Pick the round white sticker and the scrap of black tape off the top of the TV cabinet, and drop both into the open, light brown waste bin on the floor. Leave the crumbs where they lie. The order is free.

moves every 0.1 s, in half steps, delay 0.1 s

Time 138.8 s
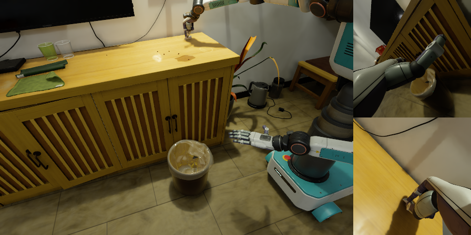C539 R510591579498600505455494589000t518544620i521556621m505530583r492525577l481529576e597528522 L570667395463590521578543453093t617466541i526363595m504354601r483361595l461379581e671612330

hold
hold
R500492504
R499484506
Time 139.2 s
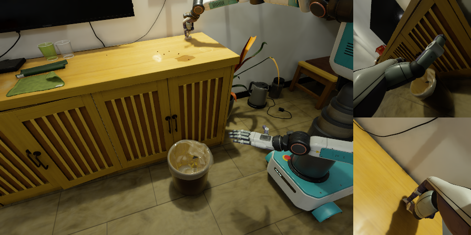C539 R510590579498600505455494589000t518544620i522557622m505530583r492525577l481529576e597528523 L570667395463590521578543453093t617466541i526363595m504354601r483361595l461379581e671612330

R499480506
R500478509
R500480509
R499480506 L500500500
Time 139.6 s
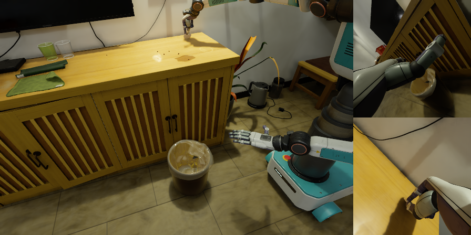C539 R509586581497600505455494589000t518544620i522557622m505530583r492525577l481529576e596527522 L570667395463590521578543454093t617466541i526363595m504354601r483361595l461379581e672612330

R501480507502500501500
R502480505504498502500
R503480504505494503500
R501480503506492505500
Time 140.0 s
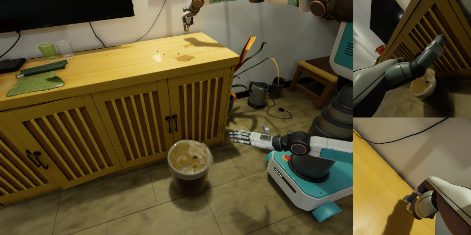C539 R509582582497600507454492588000t518544620i522557622m505530583r492525577l481529576e597527522 L570668395463590521577543453093t617466541i526363595m504354601r483361595l461379581e671612330

R500480500506492505500
R499480497509492505500
R499480497509494505500
R502480501507494504500
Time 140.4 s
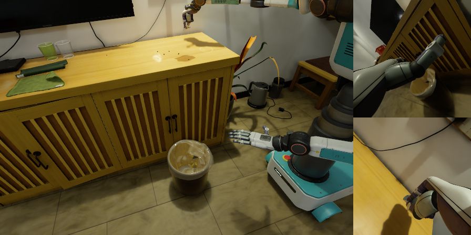C539 R509577582492599512449485585000t518544620i522557622m505530583r492525577l481529576e602535524 L570668395463590521577543453093t617466541i526363595m504354601r483361595l461379581e671612330

R502478501507494504500
R502480501509494505500
R500488500505496503500
hold
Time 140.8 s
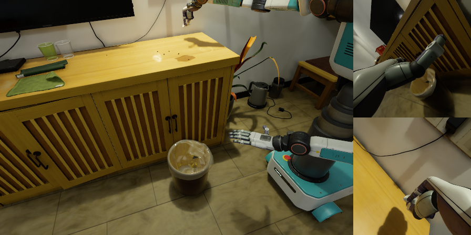C539 R509573583488598517446479581000t518544620i522557622m505530583r492525577l481529576e605540525 L570668395463590521578543453093t617466541i526363595m504354601r483361595l461379581e671612330

R500498500
hold
hold
Re499512497
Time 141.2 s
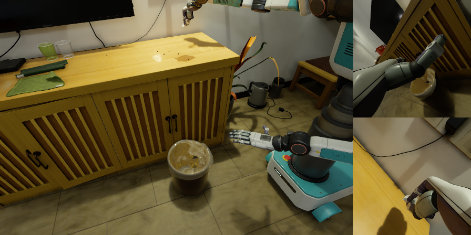C539 R509573583488598517446479581000t518544620i522557622m505530583r492525577l481529576e605540525 L570668395463590521578543453093t617466541i526363595m504354601r483361595l461379581e672612330

Re496520495
Re492524494
Re493526492 L500498500
Re491528491
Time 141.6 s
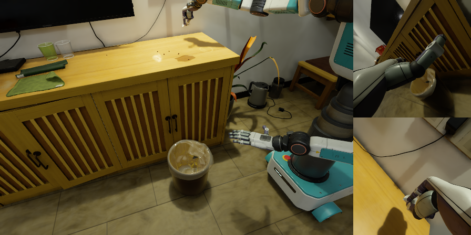C539 R509573583488598517446479581000t518544620i522557622m505530583r492525577l481529576e604544524 L570668395463590521578543453093t617466541i526363595m504354601r483361595l461379581e671612330

Re489528490
R496500498e484530487 L498500499
R500498500e485530485
Re485526485
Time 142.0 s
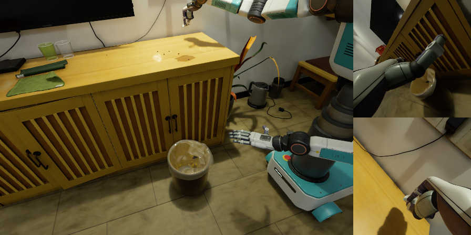C539 R509573583488598517446479581000t518544620i522557622m505530583r492525577l481529576e602550522 L570667395463590521578543453093t617466541i526363595m504354601r483361595l461379581e671612330

R496498495502498501500e485526485
R481494481503496504500e487520486
R466492466506492505500e491512491
R451486452509486509500
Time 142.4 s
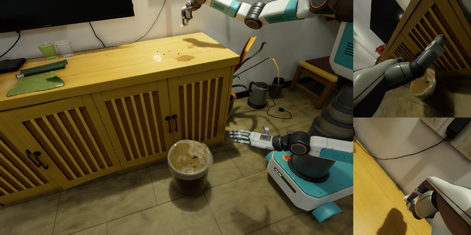C539 R507573581487597518445478580000t518544620i522557622m505530583r492525577l481529576e598555518 L570667395463590521578543453093t617466541i526363595m504354601r483361595l461379581e671612330

R437484438508482511500
R428482431510482512500
R424482429511480514500
R424482429511480514500
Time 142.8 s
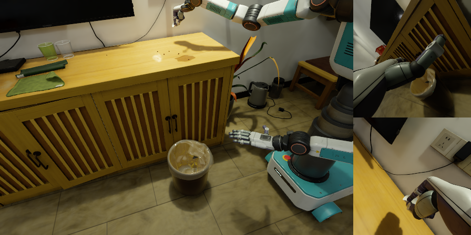C539 R491569566476594523437466570000t518544620i522557622m505530583r492525577l481529576e595557516 L570668395463590521578543453093t617466541i526363595m504354601r483361595l461379581e671612330

R426482430509480514500
R425482427509480514500
R425482427510480512500
R429484425510480512500
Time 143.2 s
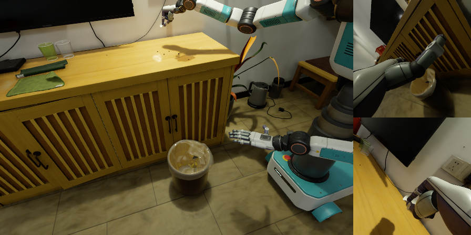C539 R476565552464590525431456558000t518544620i522557622m505530583r492525577l481529576e587559511 L570667395463590521577543453093t617466541i526363595m504354601r483361595l461379581e671612330

R432486422511480514500
R437488418511480514500
R441492413509480514500
R449492411509480514500
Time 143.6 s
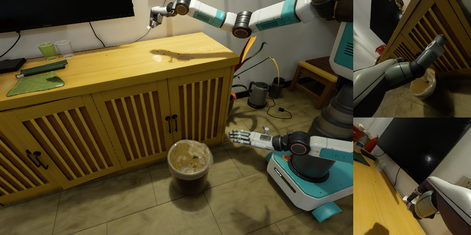C539 R460562534452584526428446543000t518544620i522557622m505530583r492525577l481529576e578561503 L570668395463590521578543453093t617466541i526363595m504354601r483361595l461379581e672612330

R453496408509482514500
R456498407508482511500
R461500406506482510500
R467502404503482508500
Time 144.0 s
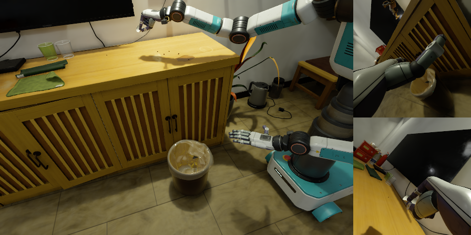C539 R447561511440577523428436527000t518544620i522557622m505530583r492525577l481529576e572565494 L570667395463590521578543453093t617466541i526363595m504354601r483361595l461379581e671612330

R471504399500480504500
R476506398500482504500e485510472
R480508395500482504500 L501498498
R485512395500482504500
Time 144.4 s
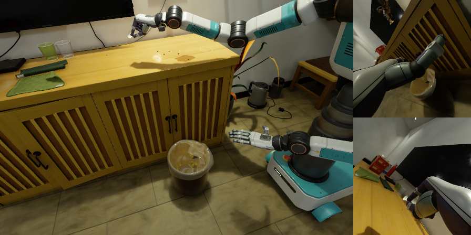C539 R441562488434574515428433517000t518544620i522557622m505530583r492525577l481529576e568568487 L570667395463590521577543453093t617466541i526363595m504354601r483361595l461379581e671612330

R491510396500482504500
R493512395500484504500
R493514395500484504500 L500500500
R495514396500484504500
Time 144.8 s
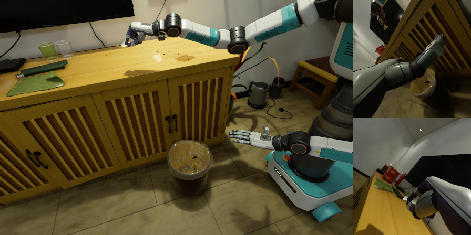C539 R438565464431572506429430508000t518544620i522557622m505530583r492525577l481529576e566572478 L570667395463590521578543453093t617466541i526363595m504354601r483361595l461379581e671612330

R497516397500484504500
R499522398500482504500
R501528399500480504500
R505538403500480504500
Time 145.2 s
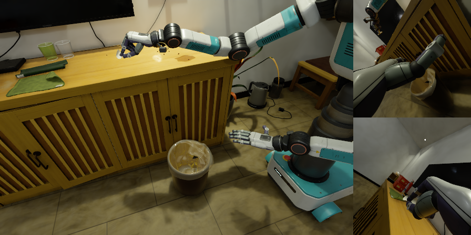C539 R438568444428570499430428499000t518544620i522557622m505530583r492525577l481529576e564576469 L570667395463590521578543453093t617466541i526363595m504354601r483361595l461379581e671612330

R508546407500480504500
R511556413502484501500
R515566422502488496500
R522576435501494489500e511522470
